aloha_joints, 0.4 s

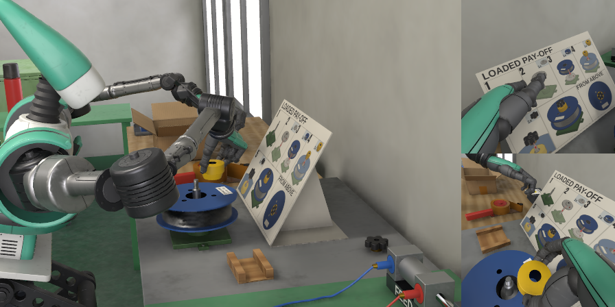R joints 120 58 -88 116 -68 56 -152, 464 -44 190, -28 35 -90, 78 63 0, 50, tips 15 15 124, 24 80 125, 6 80 126, -10 43 55, -22 42 51. L joints 119 80 -92 114 105 -43 20, 554 207 195, 11 -48 -87, -92 29 -27, 0, tips 64 -96 80, 23 -80 105, 5 -84 111, -14 -78 106, -32 -69 91. Torso joints 144. Base. Camera 149 -1483 629, 23 93 -27, 97 -25 -4
[2.084, 1.395, -1.603, 1.994, 1.834, -0.743, 0.348, 0.00, 0.064, -0.096, 0.080, 0.023, -0.080, 0.105, 0.005, -0.084, 0.111, -0.014, -0.078, 0.106, -0.032, -0.069, 0.091, 2.091, 1.007, -1.534, 2.028, -1.187, 0.973, -2.660, 0.53, 0.015, 0.015, 0.124, 0.024, 0.080, 0.125, 0.006, 0.080, 0.126, -0.010, 0.043, 0.055, -0.022, 0.042, 0.051, 0.144, 0.000, 0.000, 0.000]

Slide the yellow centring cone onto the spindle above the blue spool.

[2.084, 1.396, -1.602, 1.995, 1.834, -0.742, 0.348, 0.00, 0.064, -0.095, 0.080, 0.023, -0.080, 0.105, 0.005, -0.084, 0.112, -0.014, -0.078, 0.105, -0.032, -0.069, 0.091, 2.103, 0.987, -1.539, 2.098, -1.240, 0.942, -2.556, 0.37, 0.016, 0.033, 0.121, 0.023, 0.071, 0.124, 0.006, 0.071, 0.124, -0.010, 0.043, 0.056, -0.021, 0.042, 0.051, 0.144, 0.000, 0.000, 0.000]
